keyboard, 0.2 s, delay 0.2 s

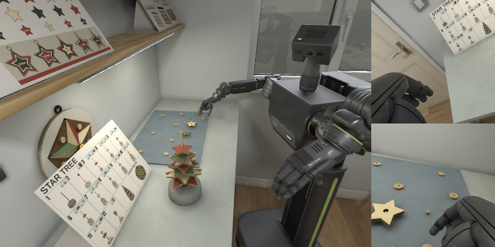R 96 648 1263, -23 87 -45, -89 0 46, 23, tips 13 14 104, 13 64 105, 5 36 62, -8 34 56, -18 33 50. L 224 358 346, 0 100 0, 99 0 15, 81, tips 13 10 103, 18 -89 104, 3 -90 105, -11 -90 102, -24 -88 86. Base. Camera 704, -2 49 87, 100 5 0

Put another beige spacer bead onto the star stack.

R> a3 f9 w2 x8 thumb -1 0 0 index -1 -1 0 little 1 0 1
